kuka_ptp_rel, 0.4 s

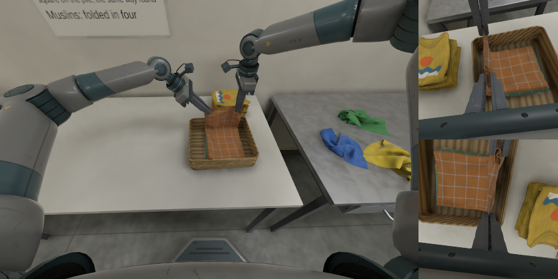R joints 118 23 -126 90 -65 65 -38, 670 -131 175, 7 4 -100, 100 6 7, 2. L joints 86 34 -84 96 102 -57 -29, 663 7 170, 10 -64 -76, -99 -8 -6, 11. Torso joints 655. Base. Head 0 49. Camera 135 0 577, 66 0 -75, 0 -100 0

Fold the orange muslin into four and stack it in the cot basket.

R: PTP_REL {A1 1.41, A2 3.57, A3 0.27, A4 11.52, A5 -8.22, A6 -3.30, A7 10.19}
R: GRIP(2.8)
L: PTP_REL {A1 0.49, A2 2.91, A3 -2.93, A4 10.55, A5 -8.85, A6 4.67, A7 10.05}
L: GRIP(1.1)
SET_torso({t1 -1.4})
